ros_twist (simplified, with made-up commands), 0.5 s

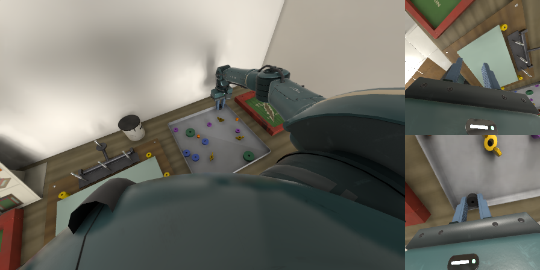R 574 -448 822, 0 -1 -100, 7 100 -1, 24. L 317 351 1044, -1 1 -100, 71 -71 -1, 45. Base. Head -31 53. Camera 93 -38 1366, 52 -31 -80, -51 -86 0

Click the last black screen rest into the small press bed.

right_twist: {linear: {x: -0.008, y: 0.021, z: 0.111}, angular: {x: 0.00, y: 0.00, z: 0.29}}
right_gripper: {position: 0.000}
left_twist: {linear: {x: 0.000, y: 0.000, z: 0.000}, angular: {x: 0.00, y: 0.00, z: 0.00}}
left_gripper: {position: 0.045}
cmd_vel: {linear: {x: 0.000, y: 0.000}, angular: {z: 0.000}}
head: {pan: 0.00, tilt: 0.00}
